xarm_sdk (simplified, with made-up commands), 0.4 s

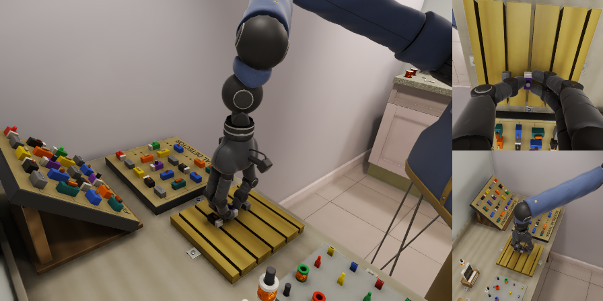R 670 117 829, 0 0 -100, 69 72 0, 9, tips 0 -15 175, 15 16 177, -15 16 177. Base. Camera 666 664 1261, 4 -88 -47, -99 -8 7
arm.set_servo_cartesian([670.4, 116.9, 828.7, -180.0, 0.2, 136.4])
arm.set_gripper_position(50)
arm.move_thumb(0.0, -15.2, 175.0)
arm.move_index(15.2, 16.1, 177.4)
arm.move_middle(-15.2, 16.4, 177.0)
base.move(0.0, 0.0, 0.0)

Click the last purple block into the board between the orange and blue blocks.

arm.set_servo_cartesian([673.3, 113.0, 866.0, -180.0, 0.2, 136.4])
arm.set_gripper_position(0)
arm.move_thumb(0.0, 21.2, 152.8)
arm.move_index(15.2, -14.7, 161.7)
arm.move_middle(-15.2, -13.6, 162.1)
